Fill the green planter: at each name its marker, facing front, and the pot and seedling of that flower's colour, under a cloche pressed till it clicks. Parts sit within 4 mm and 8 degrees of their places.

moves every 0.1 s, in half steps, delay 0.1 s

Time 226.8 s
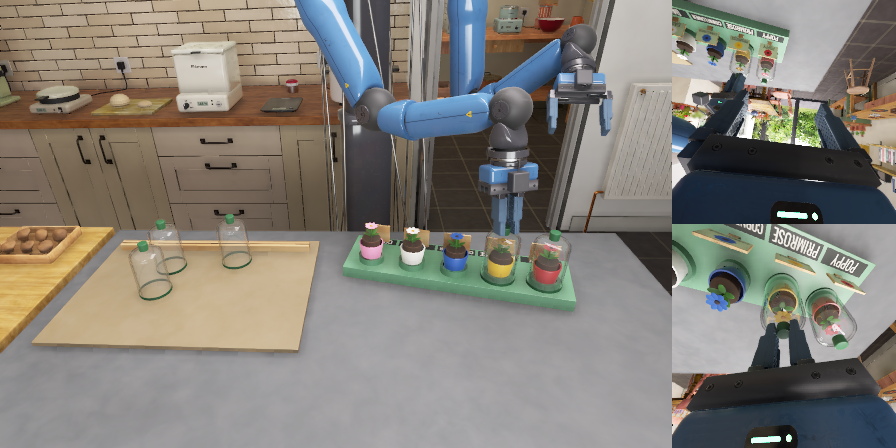C530 R581615437503597476598501519018e523572505 L630582485482567428597500476094e592590570

R490538505504500504500
R494526502502500502500
R498512502500500500500
R500502500498500496500
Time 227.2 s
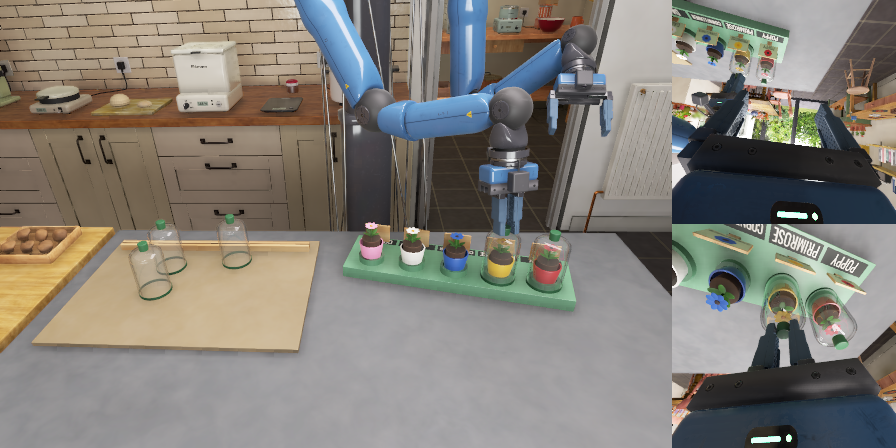C530 R581615437503597476598501519018e523573506 L631583485482567428597500476094e593590569

R500500500
hold
R500500500498500498500
hold
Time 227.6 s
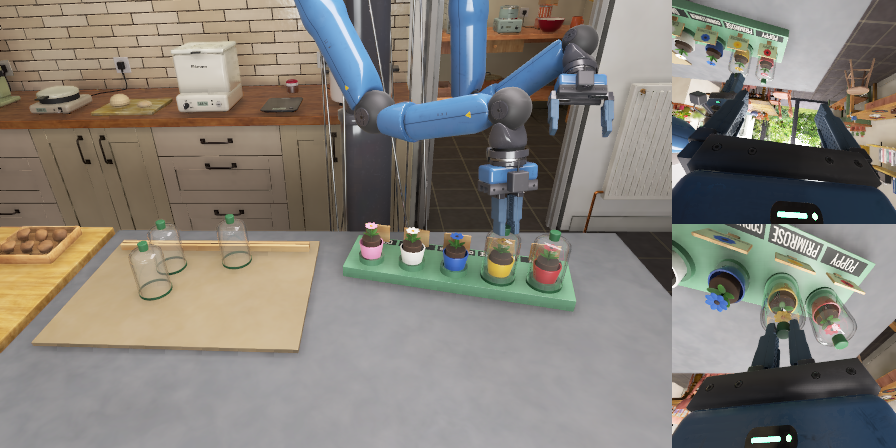C530 R581615437504597476598501519018e523573506 L631583484482567428597500476094e593590569

hold
R502498500
R502496500
R502494500498500496500
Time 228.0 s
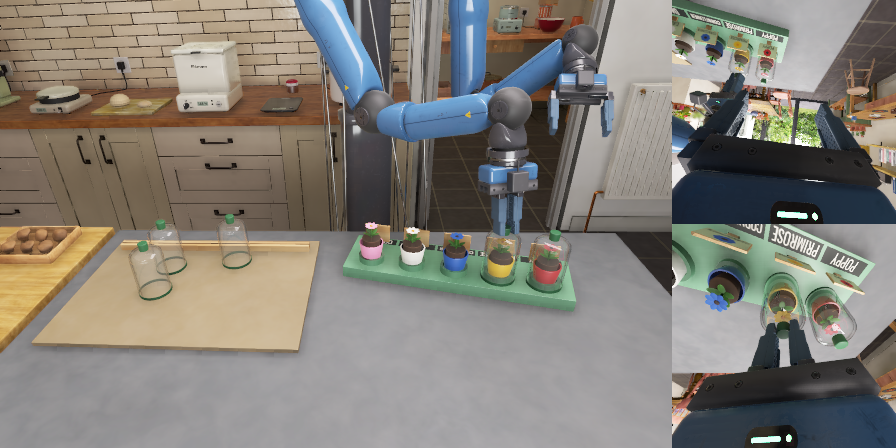C530 R581615437504597475598501519018e523573506 L631582484482567428597500476094e593590569

hold
hold
hold
hold
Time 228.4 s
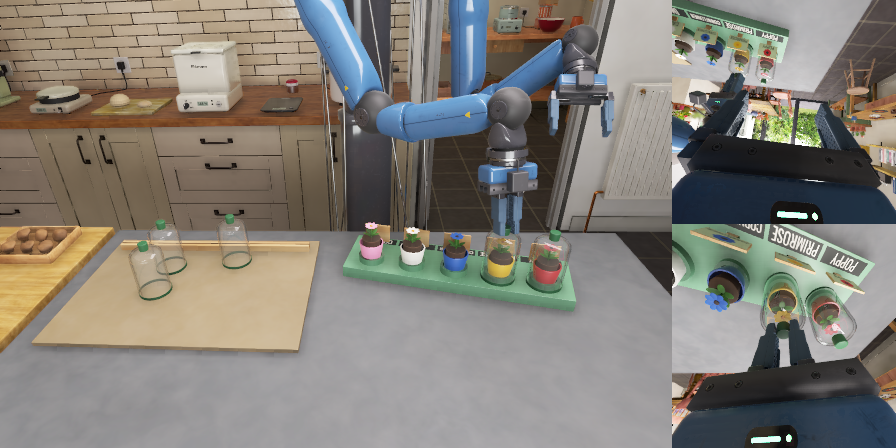C530 R581615437504597475598500519018e522574507 L631583484482567428597500476094e593590569

hold
R502496500498500498515
hold
hold
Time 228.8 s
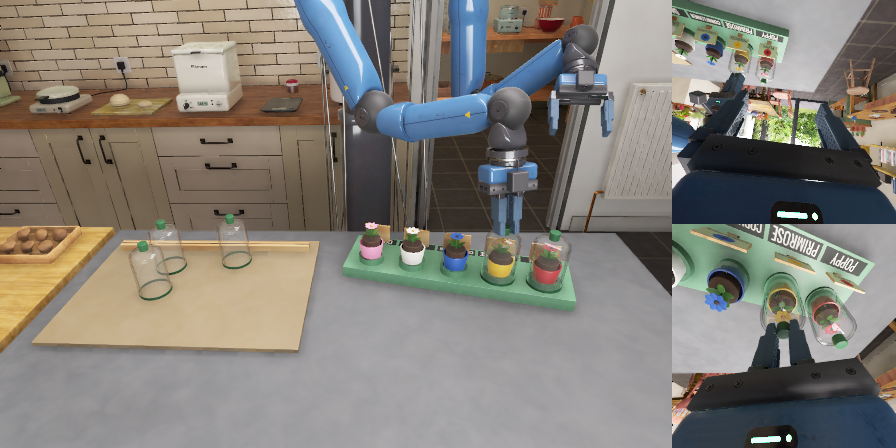C530 R581615437504597475598500519018e522573507 L631582484482567428597500476094e593590569

hold
R498502502500500500500
hold
hold
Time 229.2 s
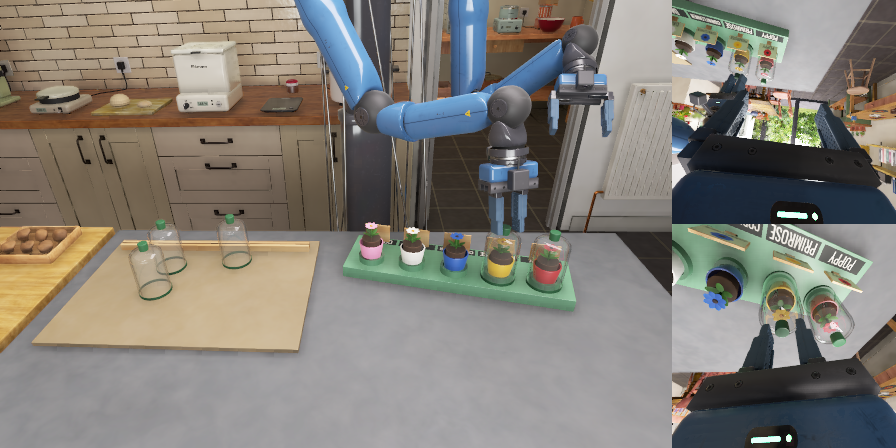C530 R582614437505597474598500519033e522574507 L631583484482567428597500476094e593590569

hold
hold
hold
R500498500
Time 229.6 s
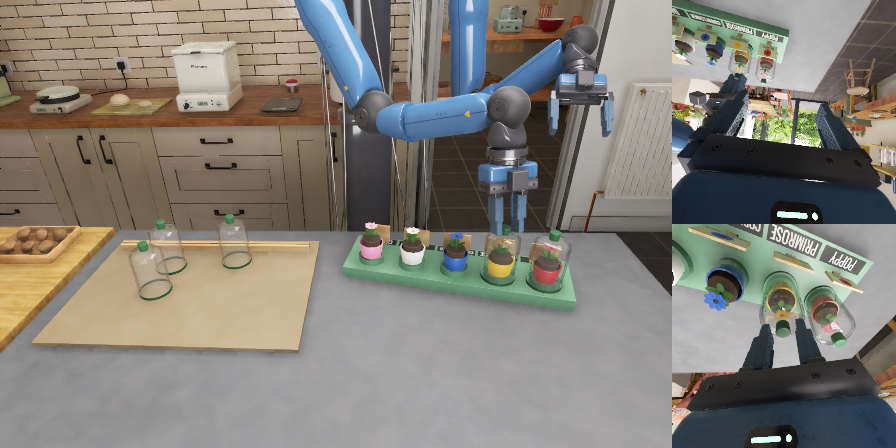C530 R581615437505597475598500519033e522574507 L631583484482567428597500476094e593590569

R500492500
R498484500
R494470500
R486456503
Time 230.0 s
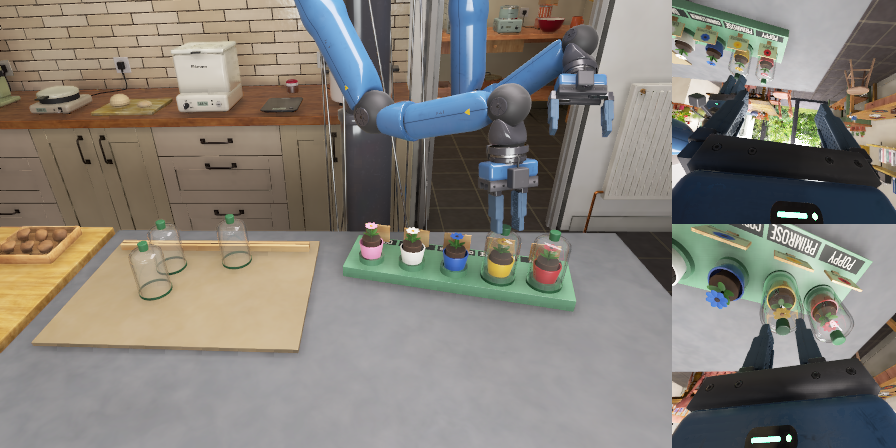C530 R581613437505597474598500519033e522573506 L631583484482567428597500476094e593590569

R470450506500502500500
R451454510500504500500
R431466514498504500500
R413480517498504500500
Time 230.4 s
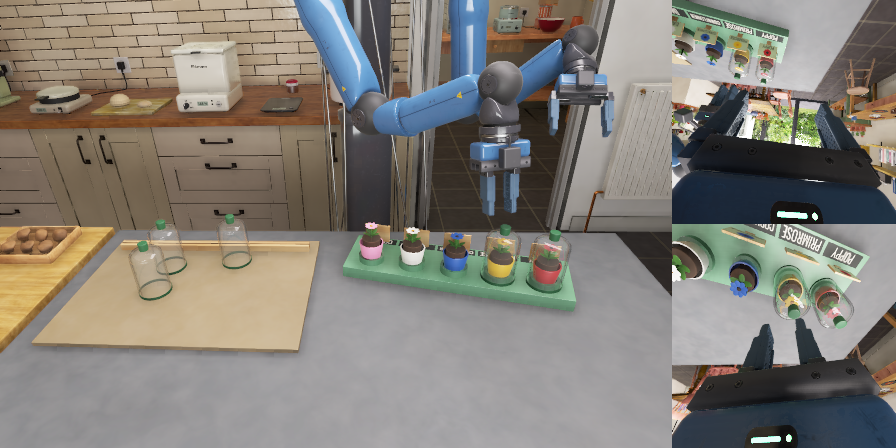C530 R575603438505596474598500517033e520575507 L631583484482567428597500476094e593590569

R401496518498506500500
R395504520498506500503
R393508521498506500500
R393510521498506502500
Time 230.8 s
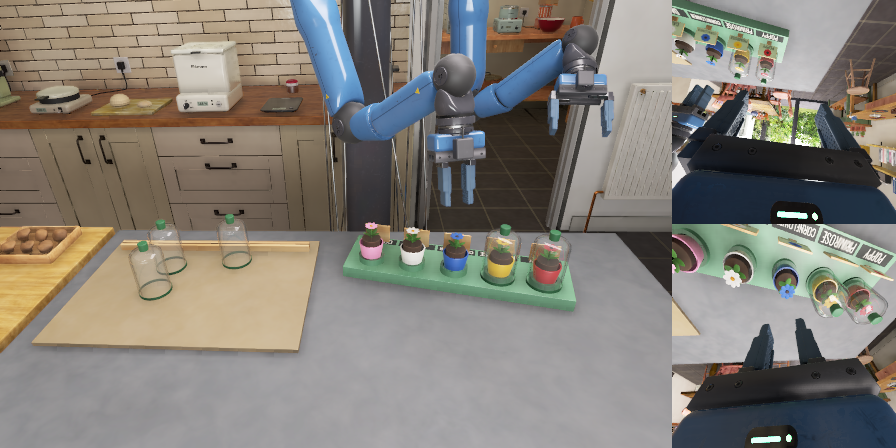C530 R554601442505596472599499514033e508582514 L631583484482567428597500476094e593590569

R393512521498506502500
R393510521498506500500
R393510519498506500500
R395510518498506502500
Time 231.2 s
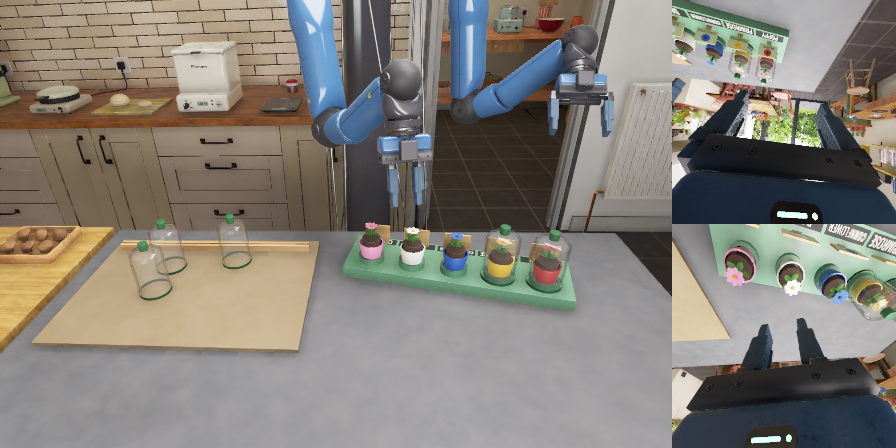C530 R531603447504595470600499509036e495588524 L631583484482567428597500476094e593590569

R395510520498506502500
R393510521498506500500
R393510521498506500500
R395510520498506502500
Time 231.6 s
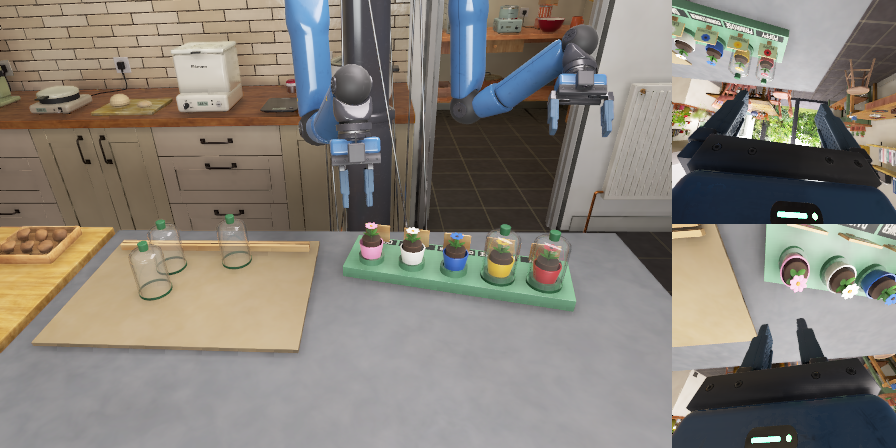C530 R507605451502595469600499505036e487590536 L631583484482567428597500476094e593590569

R395510518498506502500
R393510519498506502500
R393510521498506502500
R395508518498506500500
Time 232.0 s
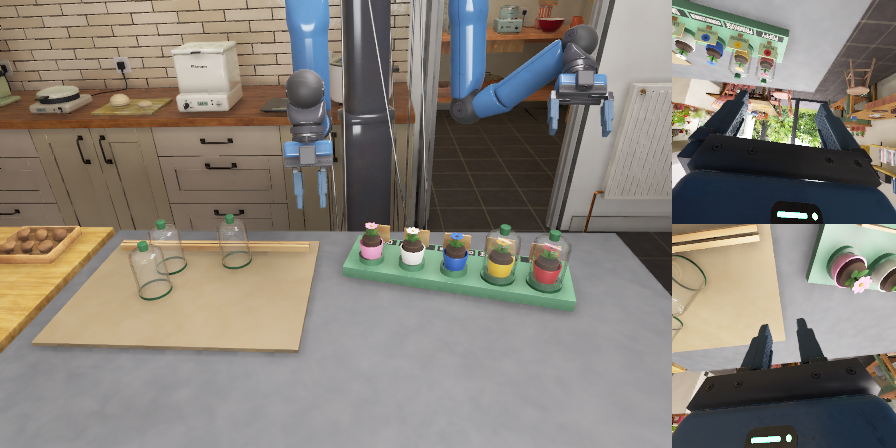C530 R484607456501595467600500501036e485590545 L631583484482567428597500476094e593590569

R393510519498506500500
R393510519498506502500
R397510518498506502500
R405510516498506502500
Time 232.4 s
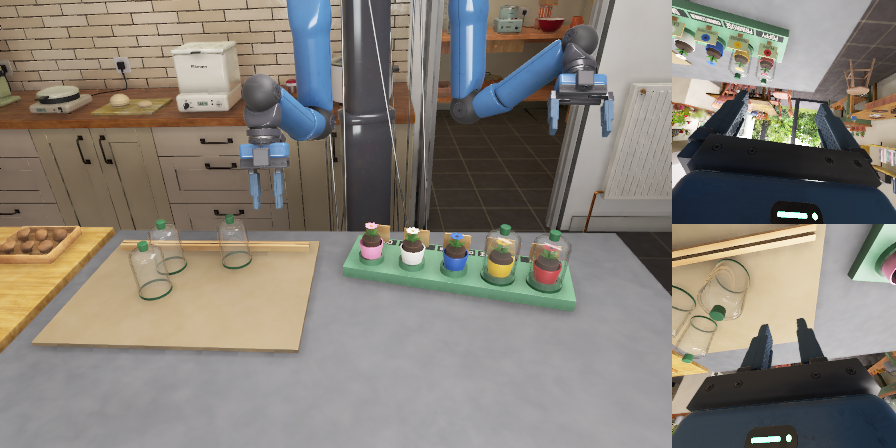C530 R460609460500594466600499497036e486590547 L631583484482567428597500476094e593590569

R421508512498504502500
R437506511498504502500
R458504507
R476502504
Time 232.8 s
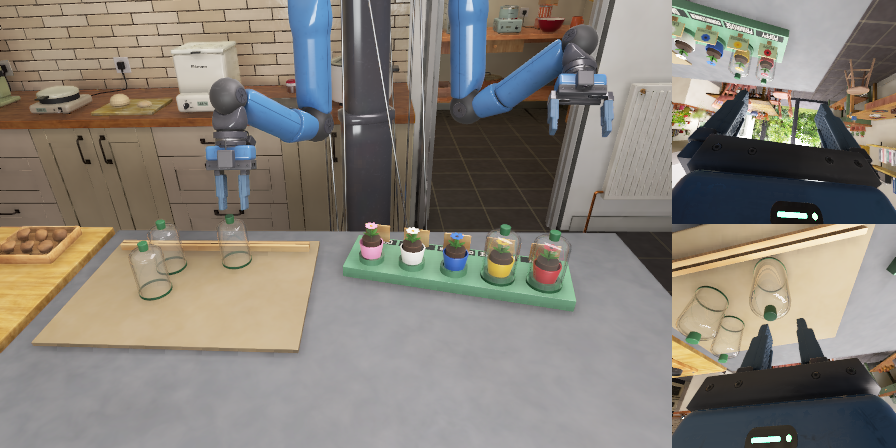C530 R442611463498593464600500493036e485590544 L631583484482567428597500476094e593590569

hold
R498500500
hold
hold
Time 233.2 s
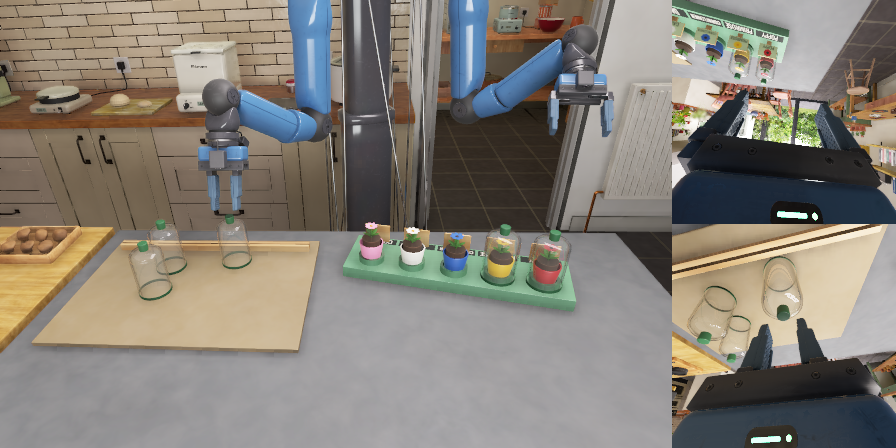C530 R439611464497593464600500493036e485590543 L631583484482567428597500476094e593590569

hold
R500508500
R502518502
R502524502
R500526500
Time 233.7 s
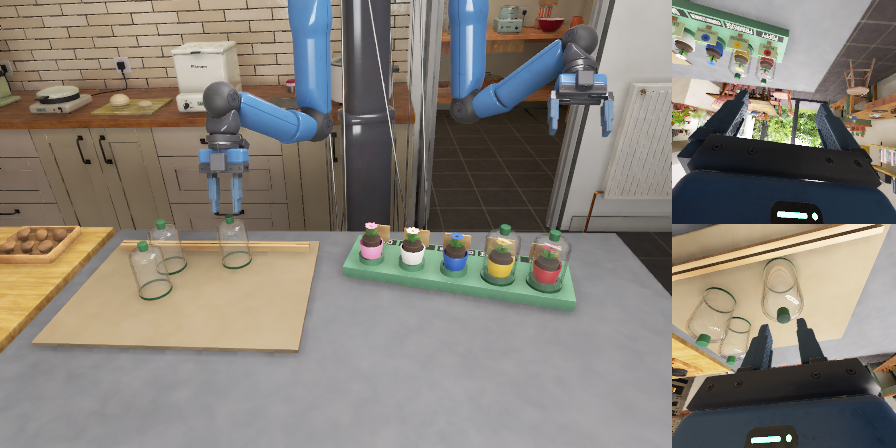C530 R440613464497593464600500493036e485590544 L631583484482567428597500476094e593590569

R500524500
R500520502500500500472
R500512500
R500506500
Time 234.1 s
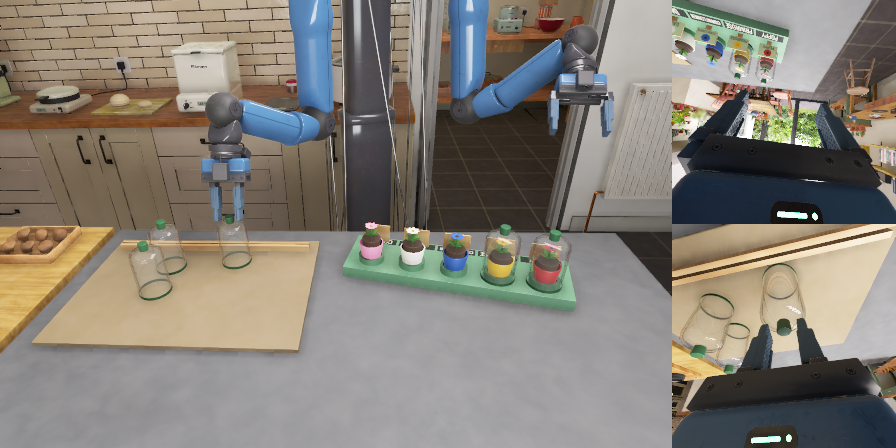C530 R440619464497593464600500493036e487590545 L631583484482567428597500476094e593590569

hold
hold
hold
hold
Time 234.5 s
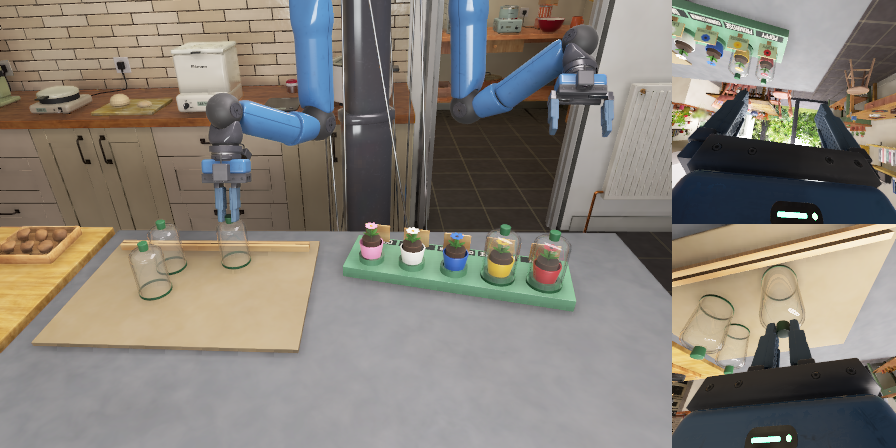C530 R440619464497593464600500493018e487590545 L631583484482567428597500476094e593590569

hold
hold
hold
R500498500
R500490500
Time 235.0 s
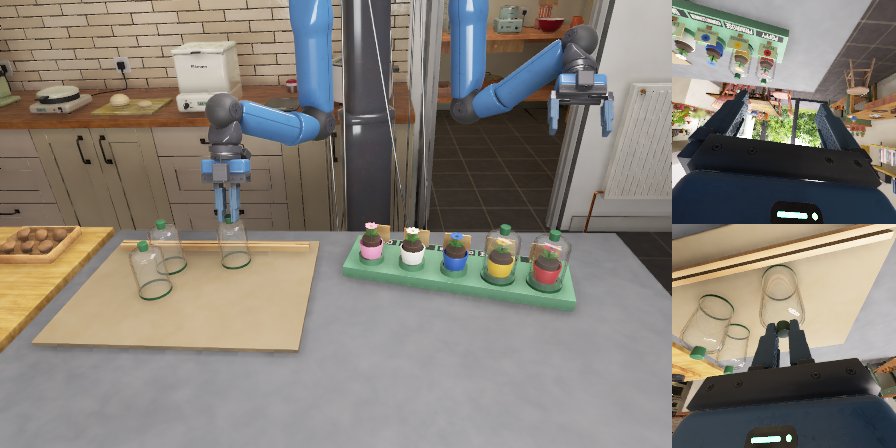C530 R440619464497593464600500493018e486590545 L631583484482567428597500476094e593590569

R502468498
R508450497498500500500
R520436496494498502500
R536432493492494503500
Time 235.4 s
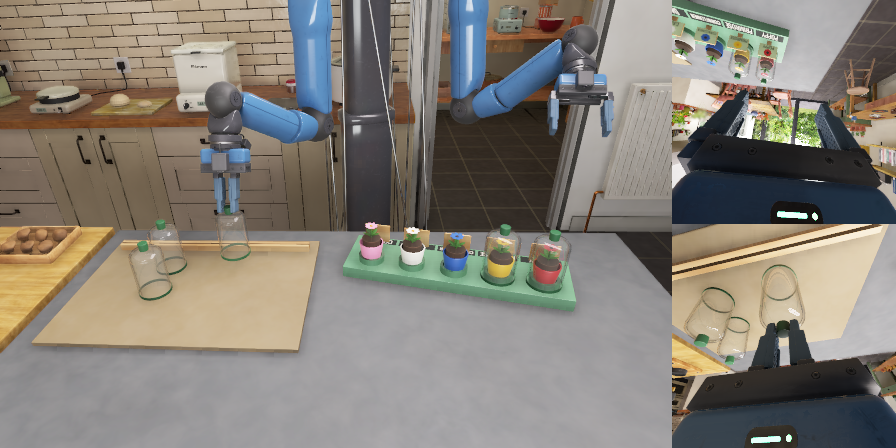C530 R441611464497593463600501493018e485590544 L631582484482567428597500476094e593590569

R555436488490492503500
R573448484488490503500
R589460481490488503500
R599468480490488501500
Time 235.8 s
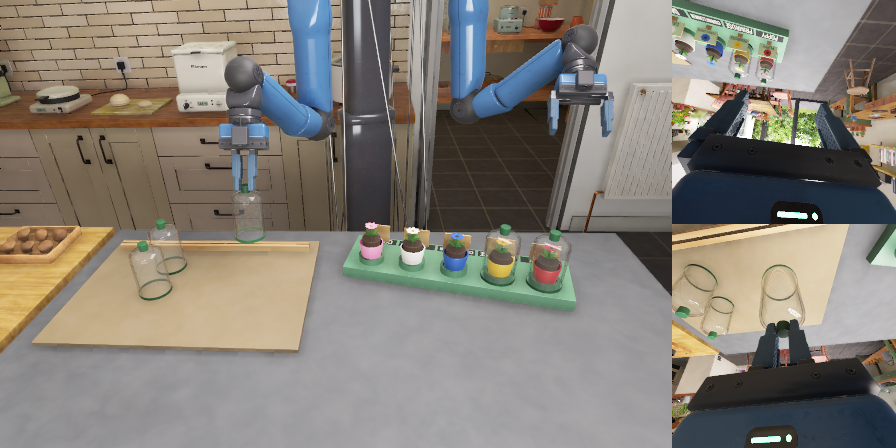C530 R454598461497590456600503499018e486590545 L631583484482567428597500476094e593590569

R603474480492488499500
R605476482492486497500
R605478482494486496500
R605478480494486494500
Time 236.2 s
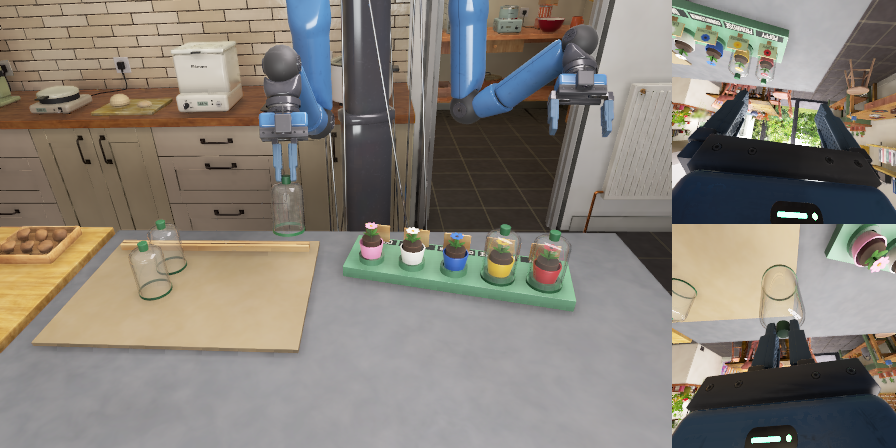C530 R477592457501587451600503509018e486590548 L631583484482567428597500476094e593590569

R607480479496486494500
R609482479496486494500
R609486481498486496500
R607490481500486496500
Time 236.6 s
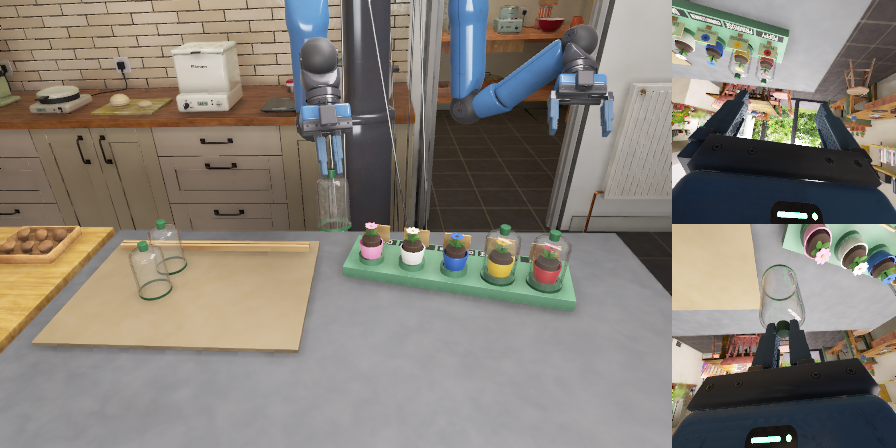C530 R501588452509585448598501518018e485590543 L631583484482567428597500476094e593590569

R607494481500486496500
R607498481502484496500
R609500481504484498500
R609500481506486500500
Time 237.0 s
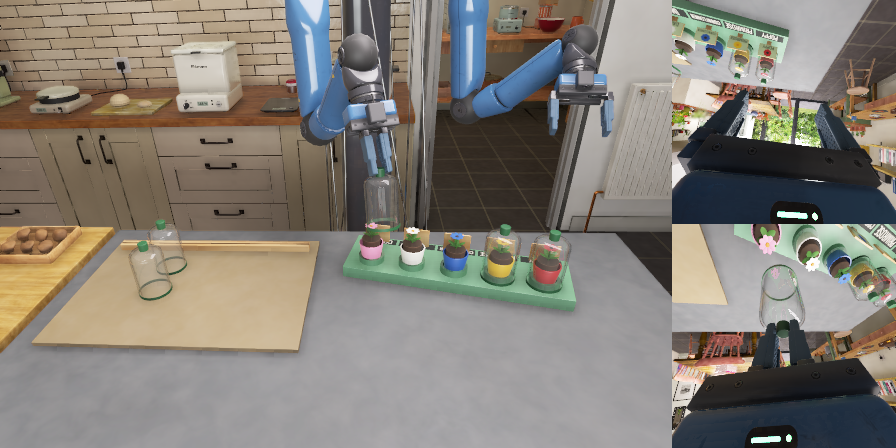C530 R524587448516585450596499529018e489590534 L631583484482567428597500476094e593590569

R607502483506486500500
R603504484508486501500
R593508487510488505500
R581510489513490507500
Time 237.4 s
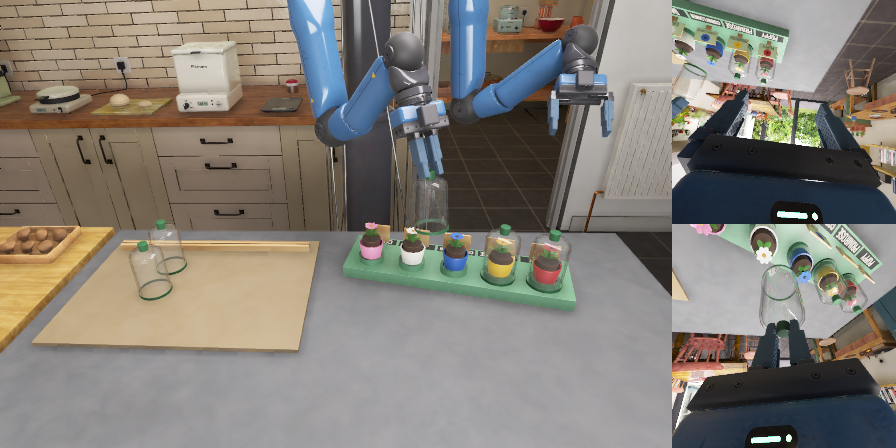C530 R547588445520588457592498538018e499587523 L631583484482567428597500476094e593590569

R561512491513492507500
R542512495511494507500
R524510498508496505500
R510506501504498504500
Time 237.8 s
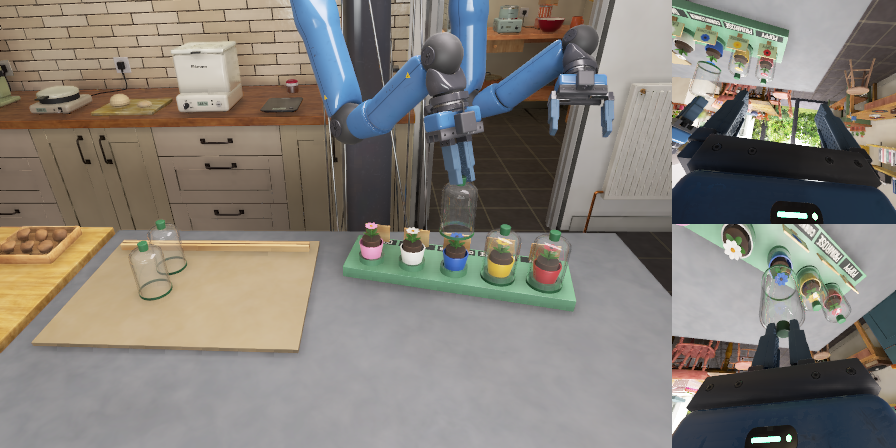C530 R560591443516593466590500543018e508582514 L631583484482567428597500476094e593590569

hold
hold
hold
R500500500502500500500
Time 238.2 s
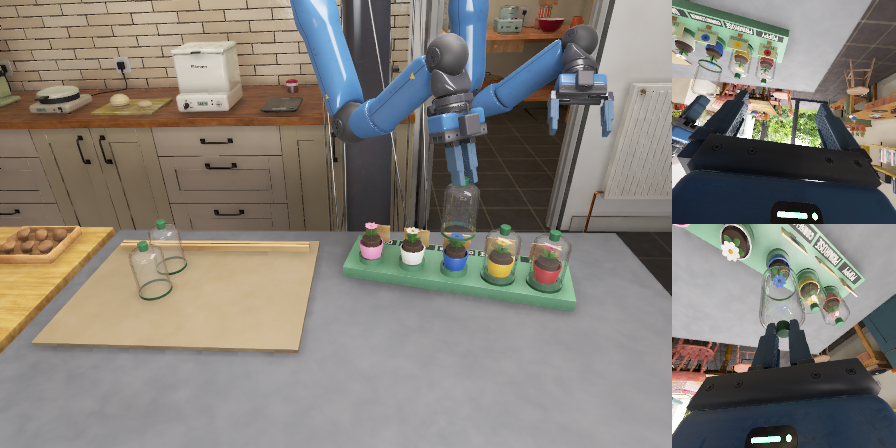C530 R561591443515593467590500544018e509582513 L631583484482567428597500476094e593590569

hold
R500498498500500500500
hold
hold
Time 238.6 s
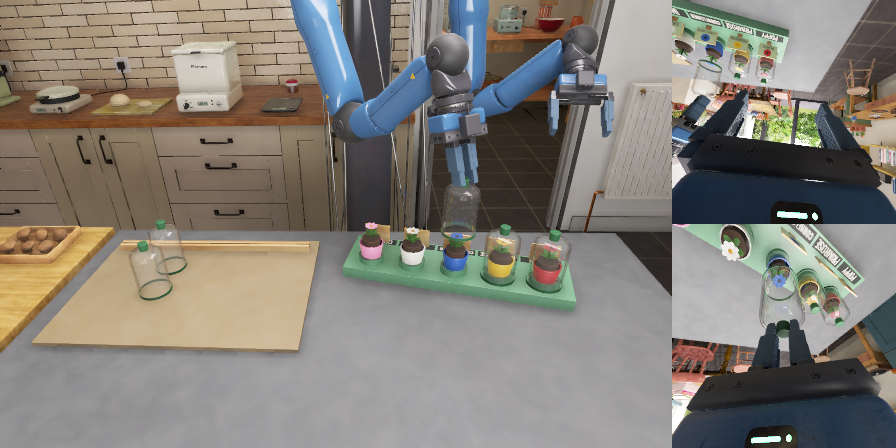C530 R561591443516593468590500544018e510581513 L631583484482567428597500476094e593590569

R500508502
R500518502500500498500
R500528500
R498536500
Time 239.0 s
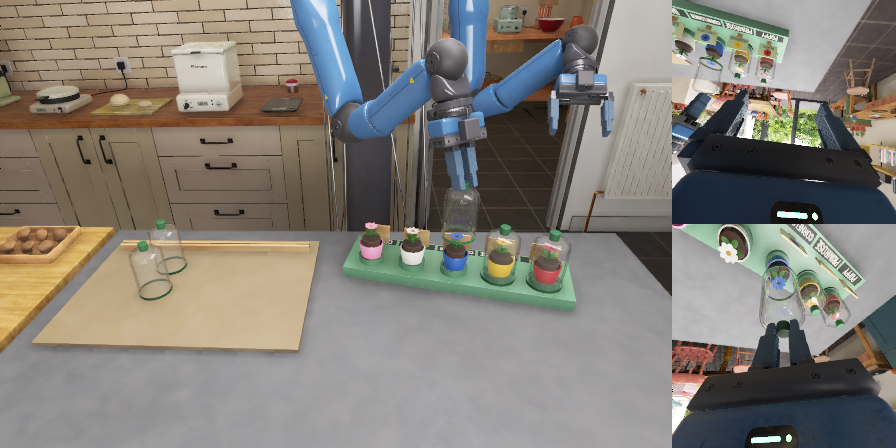C530 R561594443516593468590499544018e509582514 L631583484482567428597500476094e593590569

R498544500
R500550500
R500548502
R500542502
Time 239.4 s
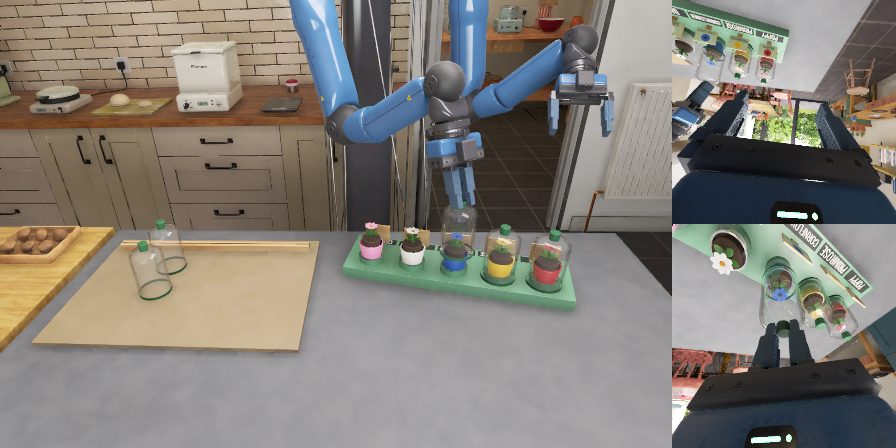C530 R561604443516593468590499544018e506584517 L631583484482567428597500476094e593590569

R500534500
R500528500
R498522500
R500516500
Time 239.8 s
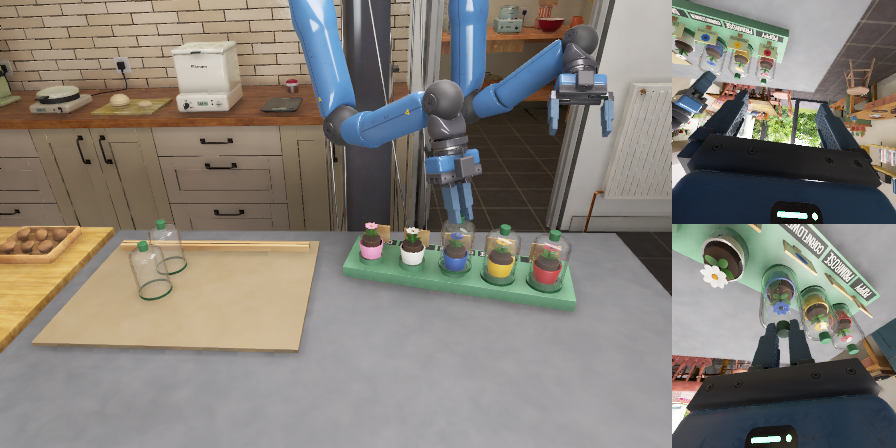C530 R561612443516593468590499544018e504585520 L631583484482567428597500476094e593590569

R500514502
R500512502
R500506500
hold
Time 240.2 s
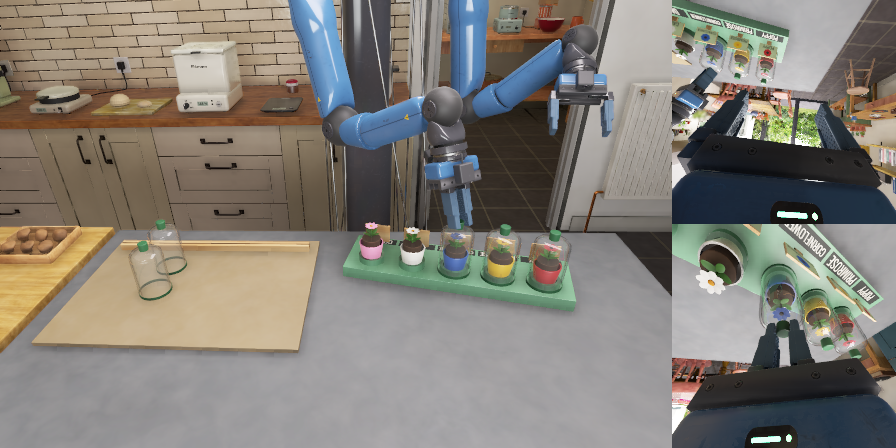C530 R561614443516593468590499544018e503585521 L631582484482567428597500476094e593590569

R500504500500500500500
hold
hold
R498514500502500502500
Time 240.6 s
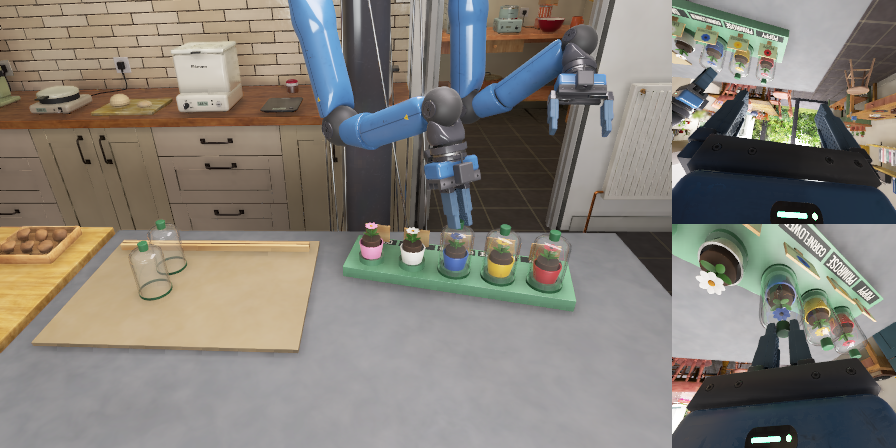C530 R561614443516593467590500544018e503585521 L631582484482567428597500476094e593590569

R496524502504500504500
R494534504506500506500
R492546505511500507500
R492552503511500507500
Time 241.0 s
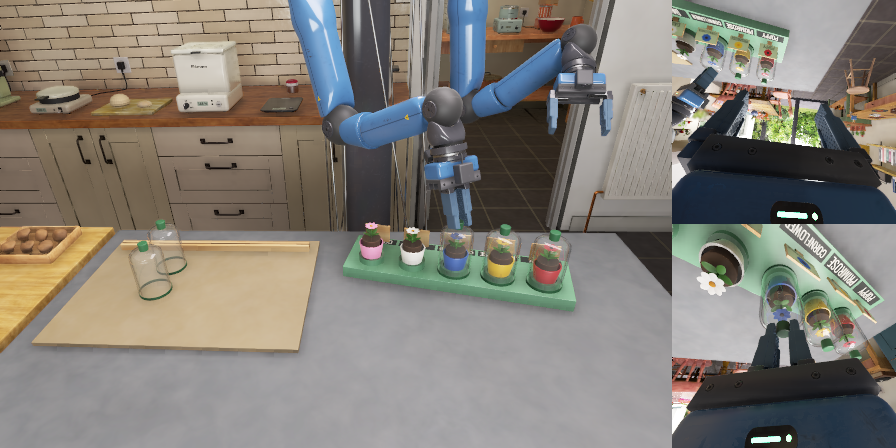C530 R560615443516593468590500544018e503585520 L630582485482567428597500476094e593590569

R492556505511500507500
hold
R492554505
R494542502506500504500
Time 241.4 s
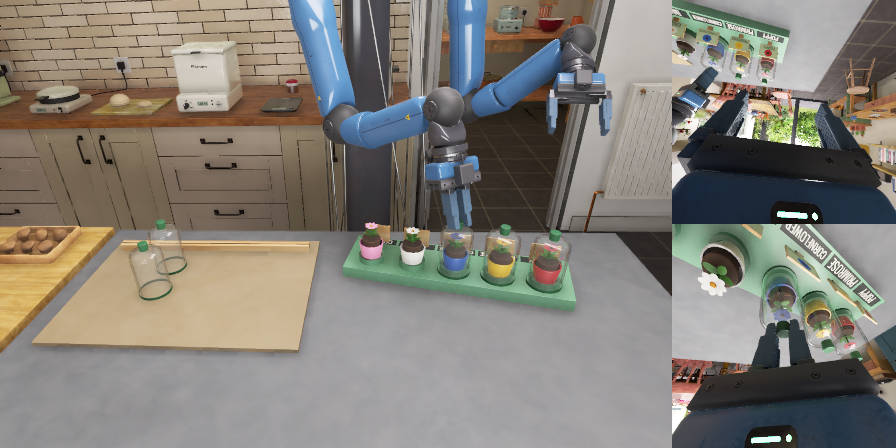C530 R560615444515594469590500544018e504585520 L630582485482567428597500476094e592590570

R496528500504500502500
R500516500500500500500
R500506498498500498500
R500502498498500496500
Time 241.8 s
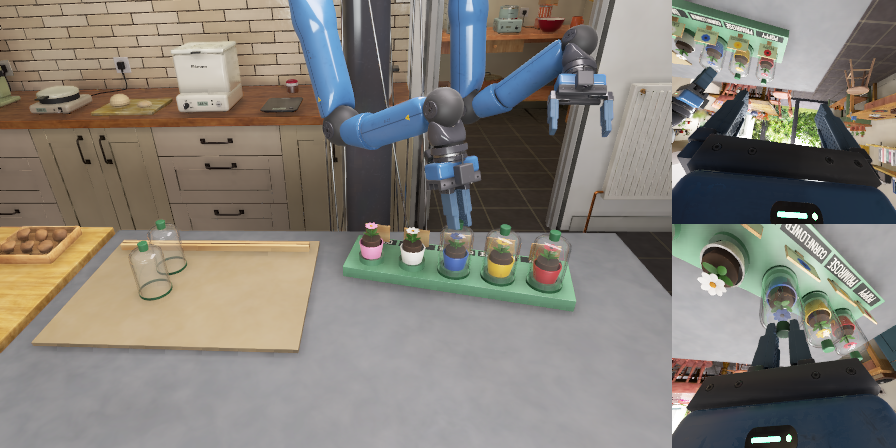C530 R560615443515594468590500544018e504585520 L631583484482567428597500476094e593590569

hold
hold
hold
R502498498
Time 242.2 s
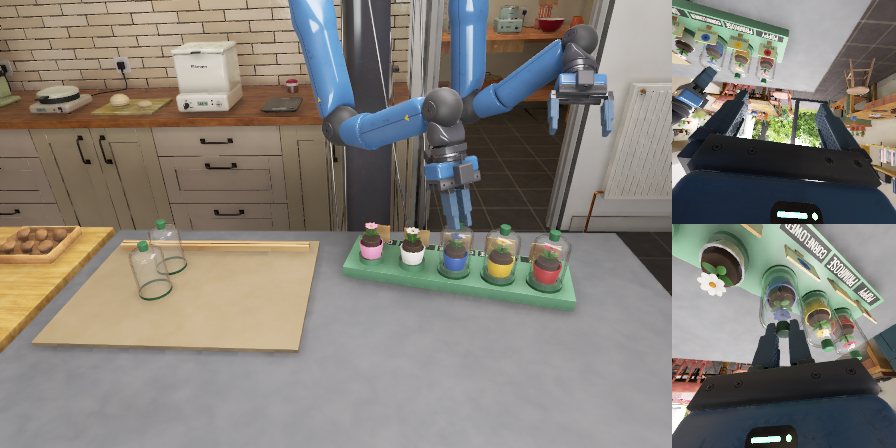C530 R560615443516593468590500544018e503586521 L631582484482567428597500476094e593590569

R502496498
hold
hold
hold
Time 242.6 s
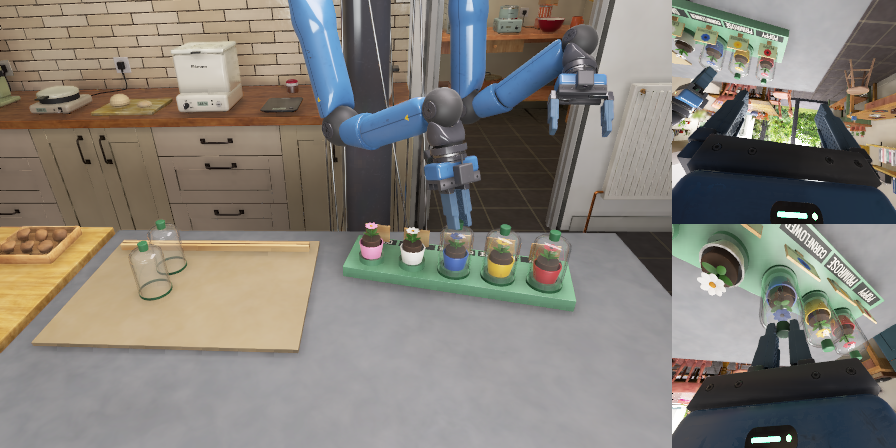C530 R560615443516593468590500544018e503585521 L631582484482567428597500476094e593590569

hold
R502494498498500498515
hold
hold
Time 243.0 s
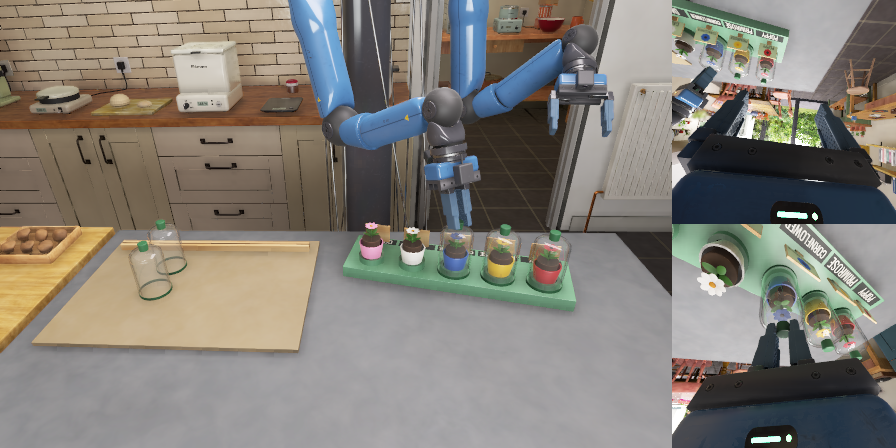C530 R560615443516593468590500544018e503585521 L631582484482567428597500476094e593590569

hold
hold
hold
R500498500
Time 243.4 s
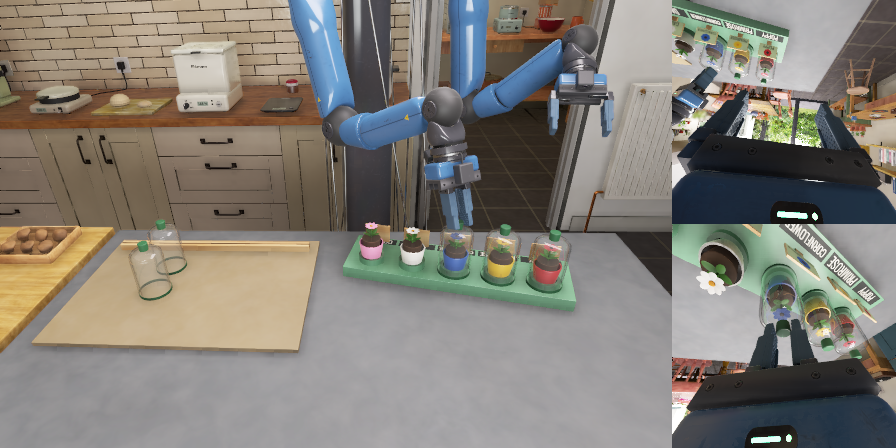C530 R561614443516593467590500544029e503585521 L631582484482567428597500476094e593590569

hold
hold
hold
R500492500
R498482500
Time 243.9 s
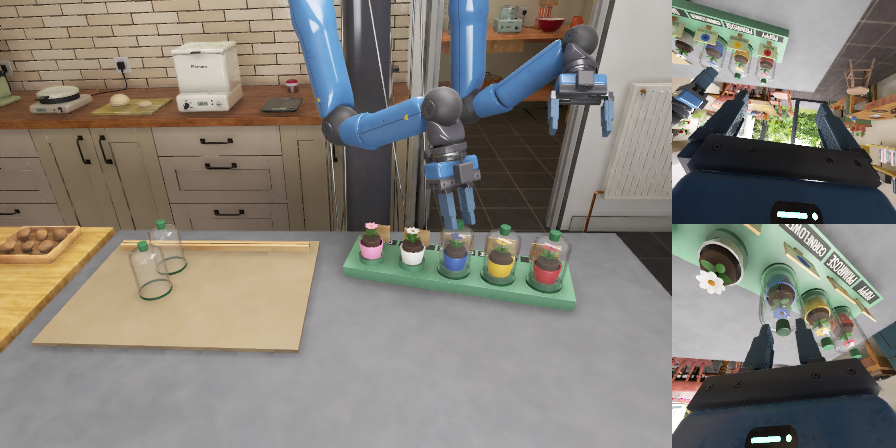C530 R561614443516593467590500544033e503586521 L631583484482567428597500476094e593590569

R494468500
R486458499
R468452499500502500500
R450454498
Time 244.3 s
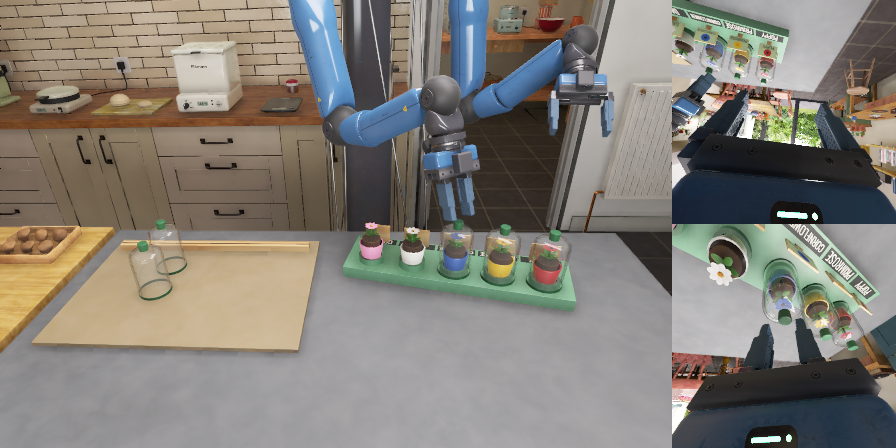C530 R559608443517593467590500544033e503585520 L631583484482567428597500476094e593590569

R428466498500504500500
R409480497500504500500
R398494498498506500500
R391504497498506500503
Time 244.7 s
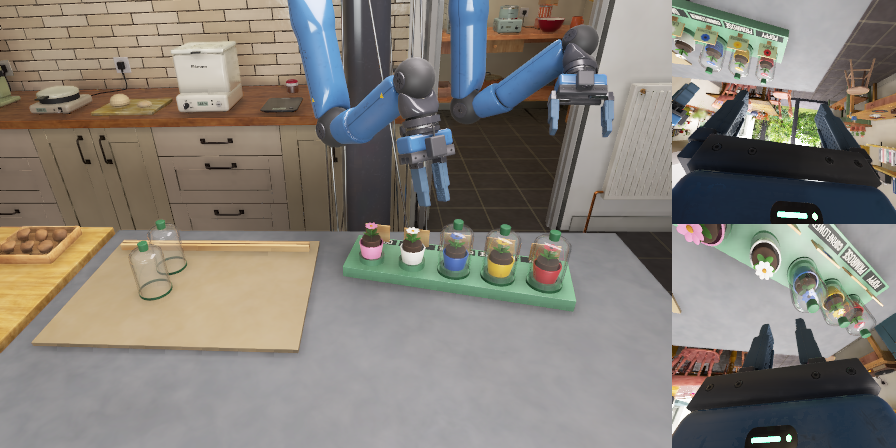C530 R544600443516593466591499542033e498586521 L631583484482567428597500476094e593590569

R389508497498506500500
R389508497498506500500
R391508497498506500500
R391508497498504500500
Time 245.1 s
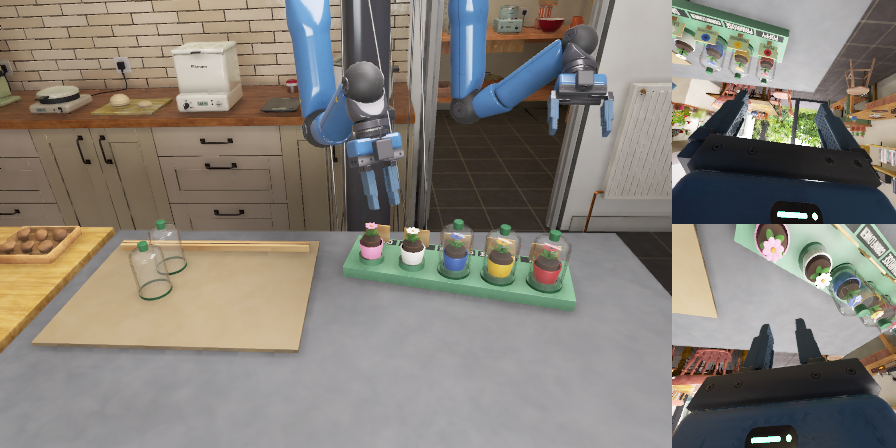C530 R520601442515592464593499537036e490589528 L631582484482567428597500476094e593590569

R391510497498504500500
R391510495498506500500
R391508497498506500500
R391508497498506500500
